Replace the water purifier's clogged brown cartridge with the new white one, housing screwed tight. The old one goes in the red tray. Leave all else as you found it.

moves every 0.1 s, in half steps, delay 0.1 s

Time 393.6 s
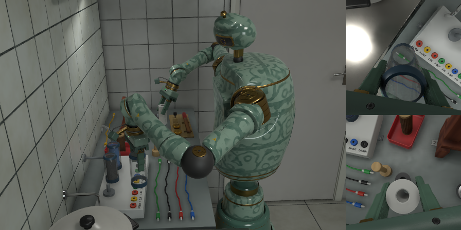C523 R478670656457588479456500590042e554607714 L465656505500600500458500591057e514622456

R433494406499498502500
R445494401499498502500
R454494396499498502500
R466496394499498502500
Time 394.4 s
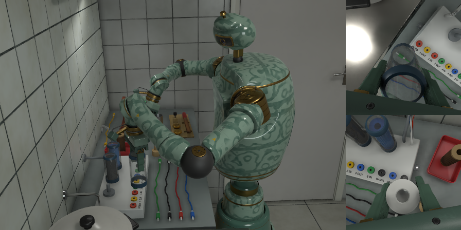C523 R458669613458588478454500589042e505623692 L465656505500600500458500591057e514622456

R489498387e422470405
R490498390499498502500e435480402
R492496391499496502500e446490402
R491496388e454482396
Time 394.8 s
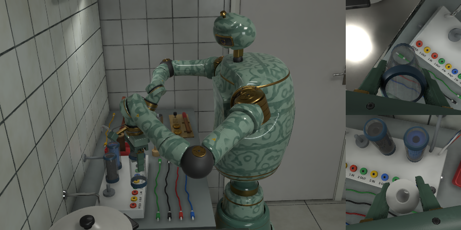C523 R455669589458588478452499588042e488617672 L465656505500600500458500591057e514622456

R489496389498498499500e463482394
R489498389498498499500e474494395
R483498391500496500500
R466500398e489490396
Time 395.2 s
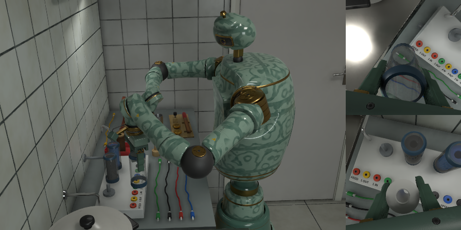C523 R453669565458588477451500587042e480614648 L465656505500600500458500591057e514622456

R445502410497498501500e497494407
R424504428497498501500
R411506446497496501500
R415520464
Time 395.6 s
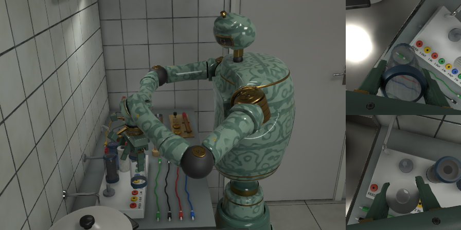C523 R441669544459588477450500586042e480613627 L465656505500600500458500591057e514622456

R430534474499498502500
R460536487
R484532496
R496518504
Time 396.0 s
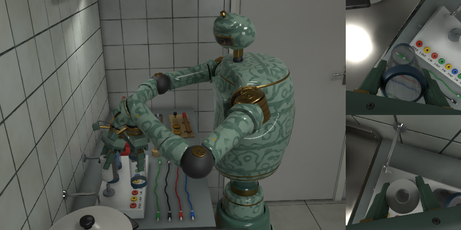C523 R427675538459588476448500586042e482618614 L465656505500600500458500591057e514622456

hold
hold
hold
R502506501
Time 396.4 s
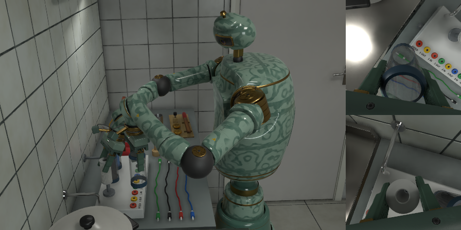C523 R427678538459588475448500586042e483620614 L465656505500600500458500591057e514622456

R502512501
R502516501
R502518501
R502518501
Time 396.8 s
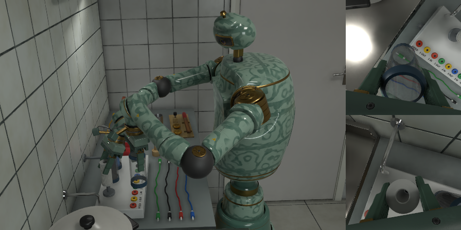C523 R427681538459588475448500586042e483621614 L465656505500600500458500591057e514622456

R502514501
R500510500
hold
hold
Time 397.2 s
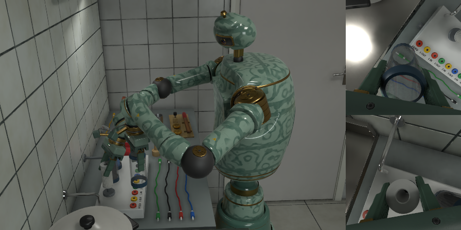C523 R427683538459588475448500586042e483622614 L465656505500600500458500591057e514622456

hold
R500514500
R498522499
R498530499
R498534499e504512493
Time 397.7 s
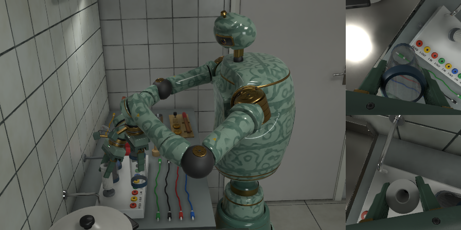C523 R427686538459588476448500586042e484624613 L465656505500600500458500591057e514622456

R498536499
R498534499
R498532499
R498532499
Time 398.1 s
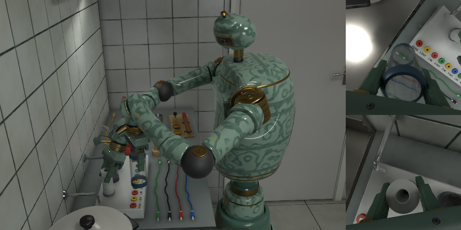C523 R427690538459588475448500586042e484625612 L465656505500600500458500591057e514623456

R498534499
hold
hold
hold
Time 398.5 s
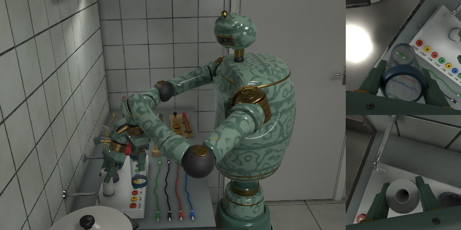C523 R427690538459588475448500586042e485626612 L466656505500600500458500591057e514623456

R498526499
R500520500
R500512500
R500508500502500501528
R500506500
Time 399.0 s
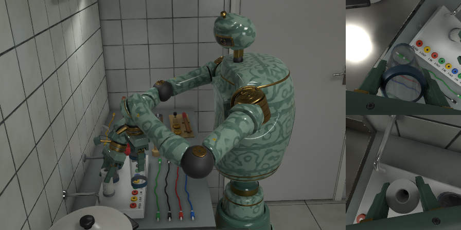C523 R427690538459588475448500586042e484626612 L465656505500600500458500591057e514623456

hold
R503498499500500500500
R504496502
R506486505
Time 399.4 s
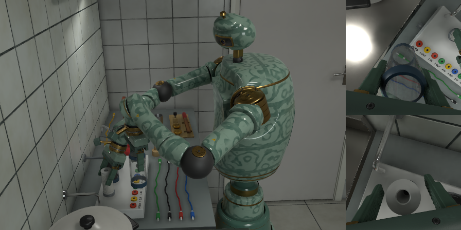C523 R427691538459588475448500586070e484626612 L465656505500600500458500591057e514622456

R512474508 L499500502
R522448513 L494498508500498500500
R533428523 L485498517500494500500
R540420540 L470498532500488500500
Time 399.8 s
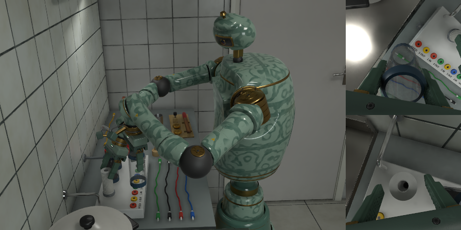C523 R430682540459588475448500586070e482622617 L464656506500600500457500590057e513622456

R542426559e486450582 L454498546500482500500
R537448581e492464597 L441498560500478500500
R530470600e500476607 L433498567499474502500
R528482610e509482612 L431496571501474503500
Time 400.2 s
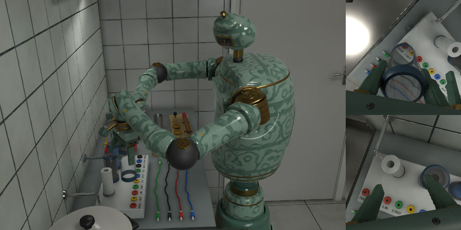C523 R439669554458587475448500585070e479611634 L453656516501600500445501583057e504621465

R529486611e518484612 L429496570501474503500
R529486611e526488609 L429496570501472503500
R528486610 L432498569501474503500
R526488605 L441508560501478503500
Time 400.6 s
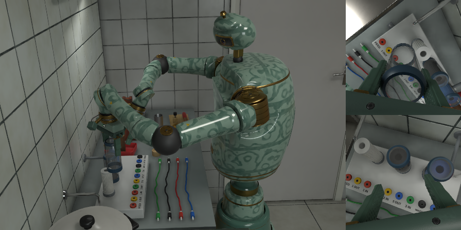C523 R445666578458587475448500585070e482608658 L438656531501600500429501571057e492619483

R524488595 L456518543499484502500
R518490567 L478522522499490502500
R511494541 L492520507
R506498519 L498512499502500501500
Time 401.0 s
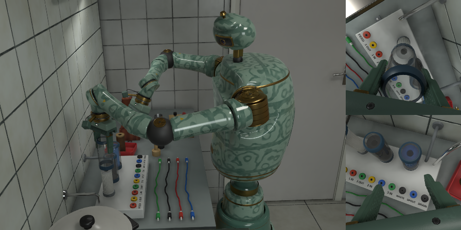C523 R449664595458587475448500585070e490606676 L430660539501600499422501563057e487619497

L501504498
hold
hold
L503508499
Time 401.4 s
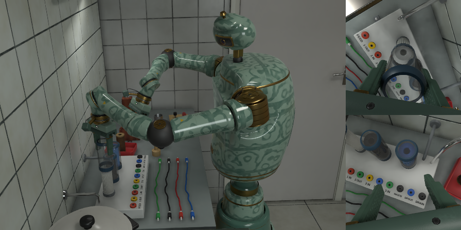C523 R449664597459588475448500585070e492605678 L430661539500600500422500563057e488620497

L503520499
L503528499
L503534499
L502548501
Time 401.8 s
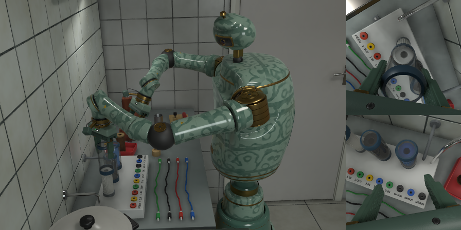C523 R449664597459588475448500585070e492605678 L430666538501600500422500563057e488623497

L500562500
L500570500e511546510
L500568500
L502554501
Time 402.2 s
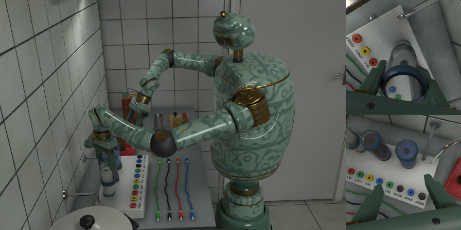C523 R449664597459588475448500585070e492605678 L430681538501600500422501563057e490633499

L502536501
L502516501
L500504500
hold
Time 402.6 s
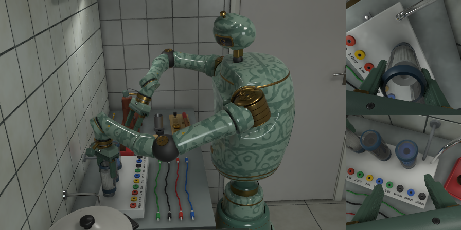C523 R449664597459588475448500585070e492605678 L430687538501600500422501563057e491635499

hold
L500500500
L500504500
L500510500
L500512500
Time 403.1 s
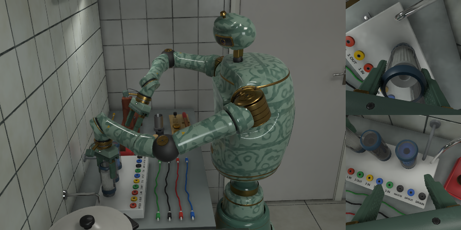C523 R449664597459588475448500585070e492605678 L430687538501600500422501563057e491635500

L502512501
L502512501
L502508501502500501500
hold
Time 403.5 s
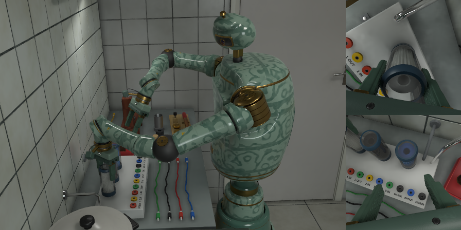C523 R449664597459588475448500585070e492605678 L430690538501600499422501563057e491636501

hold
L504502502502522501500
L504502502502548501500
L502502501501574503500
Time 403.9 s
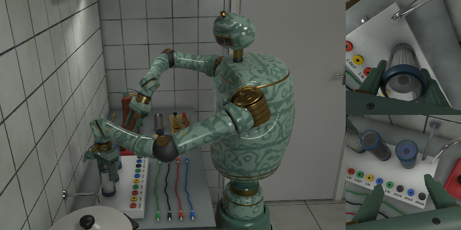C523 R449664597459588475448500585070e492605678 L430690538501600499434501575057e491636501

L502502501501594503500
L502502501501602503500
L502502501501606503500
L502502501501606503500
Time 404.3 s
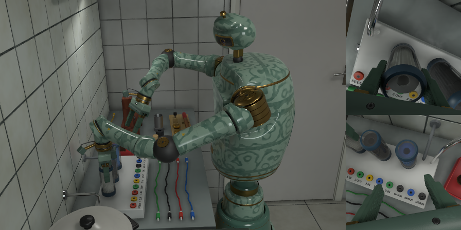C523 R449664597459588475448500585070e492605678 L430690538501600500500500600057e491637501

L502502501500606504500
L502502501500606504500
L502502501500606504500
L502500501500604504500
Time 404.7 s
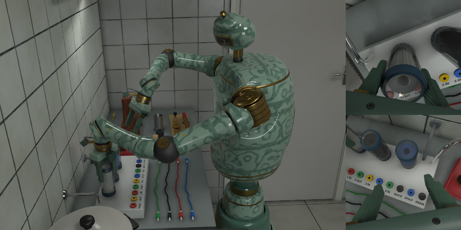C523 R449664596459588475448500585070e492605678 L430690538502600500563499577057e492638502

L502500501500604504500
L502500501500604504500
L501500503502606505500
L501500503502608505500
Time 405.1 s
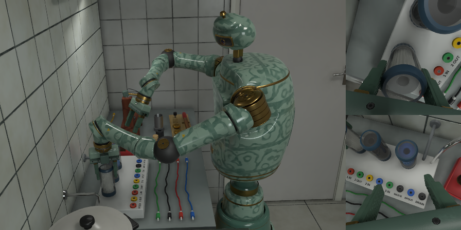C523 R449664597459588475448500585070e492605678 L430690538502600500599498512057e492638502

L501500503502606505500
L501500503502606505500
L501500503502604505500
L501500503502604505500
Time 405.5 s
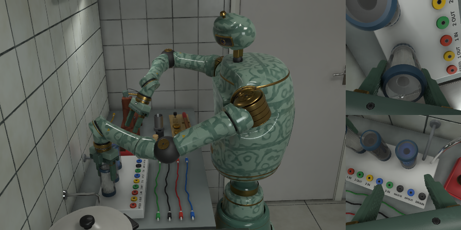C523 R449664597459588475448500585070e492605678 L430690538503600499579497439057e492639503

L501498503502606505500
L502498501502606505500
L502498501504606506500
L502498501504606506500
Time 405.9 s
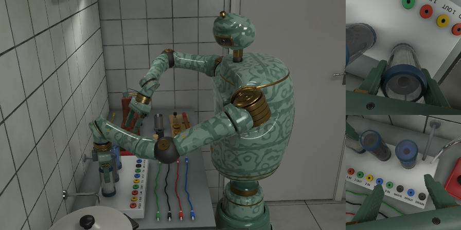C523 R449664597459588475448500585070e492605678 L430690538502600499513498401057e492640504

L502498501503606504500
L504498502503604504500
L504498502503598504513
L502498501503564504500
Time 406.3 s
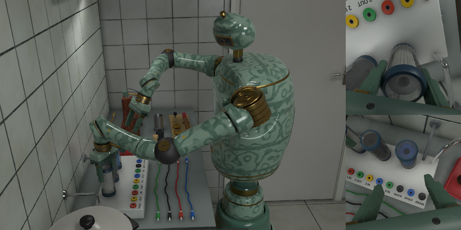C523 R449664597459588475448500585070e492605678 L430690539502600499434500425065e492640504

hold
hold
L500498500502492501500
L502498501500456500500
